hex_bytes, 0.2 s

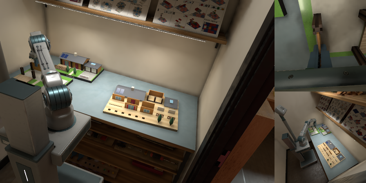R -699 773 1366, -18 98 4, -27 -1 -96, 3. Base. Camera 854, 8 55 83, 99 -15 0

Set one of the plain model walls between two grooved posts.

809800839800800800FFF800800800
